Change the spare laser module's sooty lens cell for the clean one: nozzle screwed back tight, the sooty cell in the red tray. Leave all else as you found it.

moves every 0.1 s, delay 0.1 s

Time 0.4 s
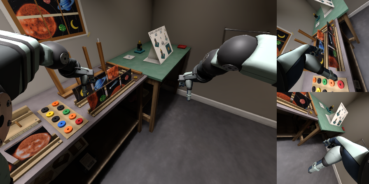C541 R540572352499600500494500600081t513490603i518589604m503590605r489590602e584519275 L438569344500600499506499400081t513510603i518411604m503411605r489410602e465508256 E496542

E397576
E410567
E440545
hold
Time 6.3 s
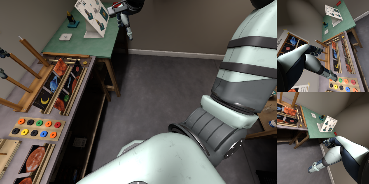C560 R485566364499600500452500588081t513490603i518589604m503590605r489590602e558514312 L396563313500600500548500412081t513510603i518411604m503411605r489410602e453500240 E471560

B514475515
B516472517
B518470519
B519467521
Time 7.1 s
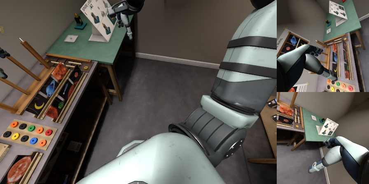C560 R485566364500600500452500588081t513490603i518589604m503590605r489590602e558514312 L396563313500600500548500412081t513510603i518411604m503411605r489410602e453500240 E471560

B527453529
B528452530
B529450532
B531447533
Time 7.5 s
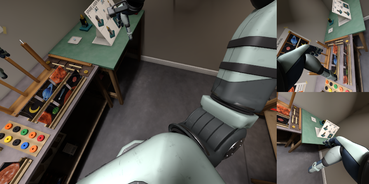C560 R485566364499600500452500588081t513490603i518589604m503590605r489590602e557514308 L396563313500600500548500412081t513510603i518411604m503411605r489410602e451500238 E471560

B532445534
B534442536
B534441537
B535440538
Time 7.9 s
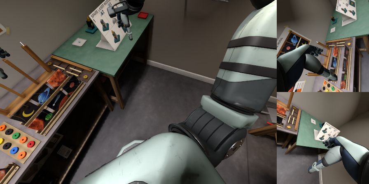C560 R485566364499600500452500588081t513490603i518589604m503590605r489590602e557514312 L396563313500600500548500412081t513510603i518411604m503411605r489410602e453500240 E471560

B536439538
B537438539
B538437540
B538436540
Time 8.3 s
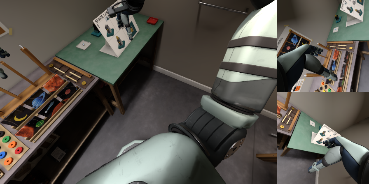C560 R485566364499600500452500588081t513490603i518589604m503590605r489590602e557514312 L396563313500600500548500412081t513510603i518411604m503411605r489410602e453500240 E471560

B538435541
B538435541
B539434541
B539434541
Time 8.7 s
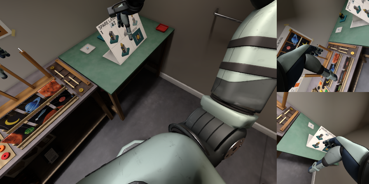C560 R485566363499600500452500588081t513490603i518589604m503590605r489590602e556514307 L396563313500600500548500412081t513510603i518411604m503411605r489410602e451500237 E471560

B540433542
B539434541
B539434542
B539435541
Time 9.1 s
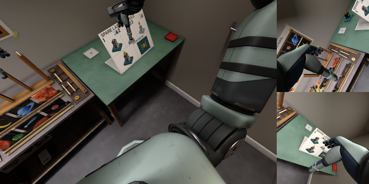C560 R485566363499600500452500588081t513490603i518589604m503590605r489590602e557514311 L396563313500600499548499412081t513510603i518411604m503411605r489410602e453500239 E471560

B539435541
B538437540
B537437539
B536437539
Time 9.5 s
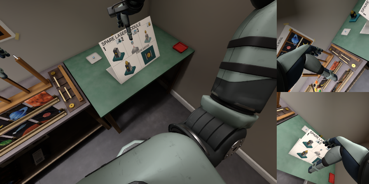C560 R485566363499600500452500588081t513490603i518589604m503590605r489590602e557514311 L396563313500600500548499412081t513510603i518411604m503411605r489410602e453500239 E471560

B536439539
B535441537
B534442536
B533444535
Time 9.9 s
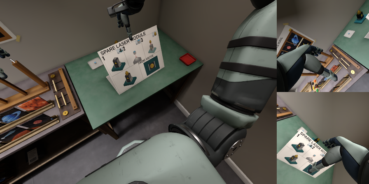C560 R485566363499600500452500588081t513490603i518589604m503590605r489590602e557514311 L396563313500600500548500412081t513510603i518411604m503411605r489410602e453500239 E471560

B532446534
B530447533
B529449532
B528452530
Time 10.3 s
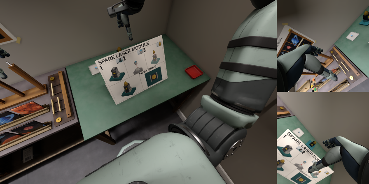C560 R485566363499600500452500588081t513490603i518589604m503590605r489590602e557514311 L396563313500600500548499412081t513510603i518411604m503411605r489410602e453500239 E471560

B527454529
B525456527
B524459525
B522462524
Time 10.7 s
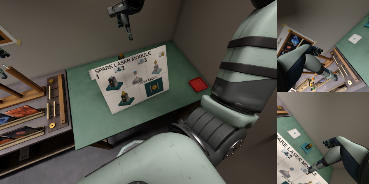C560 R485566363499600500452500588081t513490603i518589604m503590605r489590602e557514311 L396563313500600499548499412081t513510603i518411604m503411605r489410602e453500239 E471560

B520465522
B518467521
B517470518
B515473517
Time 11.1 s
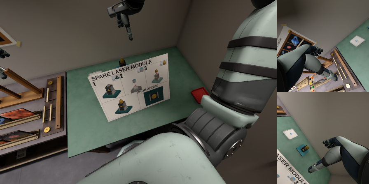C560 R485566363499600500452500588081t513490603i518589604m503590605r489590602e557514311 L396563313500600500548499412081t513510603i518411604m503411605r489410602e453500239 E471560

B513476515
B512480513
B510483510
B508486508
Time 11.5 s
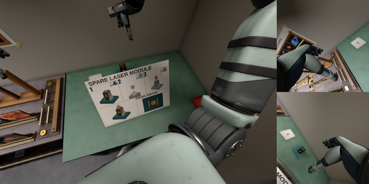C560 R485566363499600500452500588081t513490603i518589604m503590605r489590602e557514311 L396563313500600499548499412081t513510603i518411604m503411605r489410602e453500239 E471560

B506489507
B504492505
hold
B503499501
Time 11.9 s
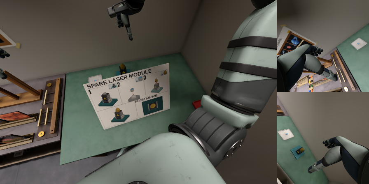C560 R485566363499600500452500588081t513490603i518589604m503590605r489590602e557513311 L396563313500600499548499412081t513510603i518411604m503411605r489410602e453500239 E471560

B511500500
B523500500
B534500500
B542500500
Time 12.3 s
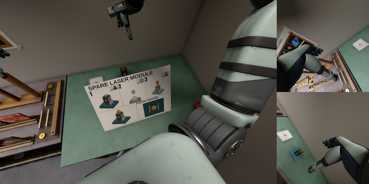C559 R485566364499600501452499588081t513490603i518589604m503590605r489590602e556514314 L395563314500600500548500412081t513510603i518411604m503411605r489410602e452500242 E471560

B545500500
B542500500
B536500500
B526500500
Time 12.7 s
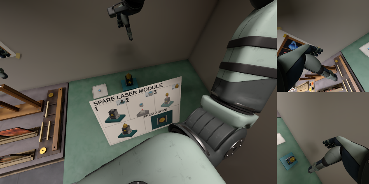C560 R486567363500600500453500588081t513490603i518589604m503590605r489590602e559513309 L396564313501600499548499412081t513510603i518411604m503411605r489410602e454500237 E471560

B514500500
hold
hold
hold
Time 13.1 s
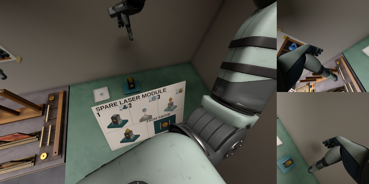C560 R486566363499600500452499588081t513490603i518589604m503590605r489590602e558513311 L396563313500600500548500412081t513510603i518411604m503411605r489410602e454500239 E471560

hold
hold
hold
hold
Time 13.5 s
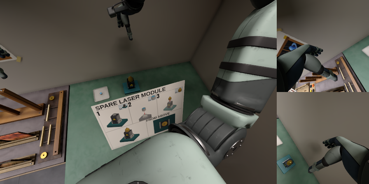C560 R485567363500600500452500588081t513490603i518589604m503590605r489590602e558514311 L396564313500600499548499412081t513510603i518411604m503411605r489410602e453500239 E471560

hold
hold
hold
hold
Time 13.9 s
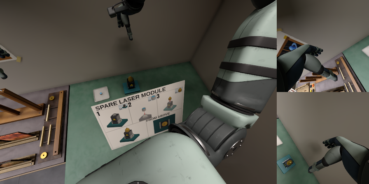C560 R485566363499600500452500588081t513490603i518589604m503590605r489590602e558514312 L396563313500600500548500412081t513510603i518411604m503411605r489410602e453500239 E471560

Ri501500500r500491501
Rm501500500r500464495
Ri502500500m502500500r502446473
Rr502456456
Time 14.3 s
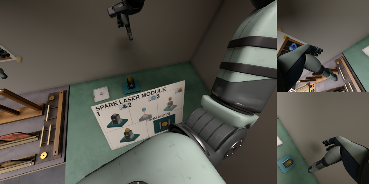C560 R485566363499600500452500588081t513490603i519589604m504590605r489554596e558514311 L396563313500600500548499412081t513510603i518411604m503411605r489410602e453500239 E471560

Rr502480460
hold
hold
R500501499500501500500i500499501r500500498
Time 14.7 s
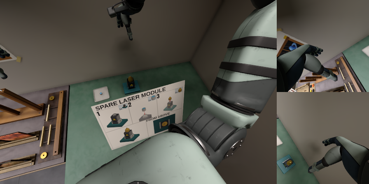C560 R485566363499600500452500588081t513489603i520589604m505590605r491534557e558514311 L396563313500600500548499412081t513510603i518411604m503411605r489410602e453500239 E471560

R500507498500508500500t500503501i500494501m500496500
R500514497500516500500t500507501i500490501m500493500
R500518496500522500500t500510501i500489500m500490500
R500519496500525500500t500511500m500489500
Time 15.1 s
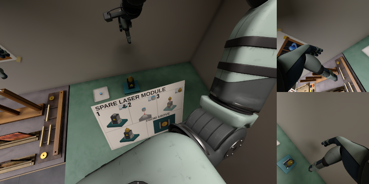C560 R485572363499600500472500596072t513496605i520578606m505583605r491534556e552513312 L396563313500600500548500412081t513510603i518411604m503411605r489410602e453500239 E471560

R500519496501526499500t500511500i500494499m500489500
R500520497501526499500t500510500m500490500e464495495
R501521497500526500500t500505500i500495500m500495500e461494491
R501522496500526500500i500499500m500499500e459496490
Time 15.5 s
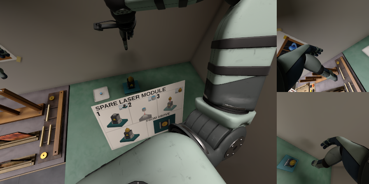C560 R486581362500600500510500599051t513508605i520572605m505571605r491534556e538510309 L396563313500600499548499412081t513510603i518411604m503411605r489410602e453500239 E471560

R501526496501526500500t501517498i500491500m500493499r500500498e459502494
R501531496501526500500t500501500i500499500m500498500r500500499e458509498
R501535496500526500500t500512499i500493500m500493499e458514499
R501538495500526500500t499494500i500502500m500502500r500500501e458518501
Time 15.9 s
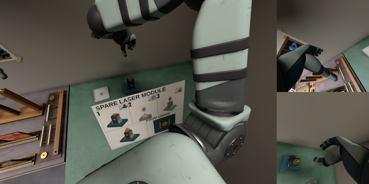C560 R486594361500600501547500588040t513515604i520567605m505567605r491534555e521513308 L396563313500600500548500412081t513510603i518411604m503411605r489410602e454500239 E471560

R501541495500527500500e461524506
R501542494500526500500e463528506
R501541494500526500500e467532508
R501539494501526500500
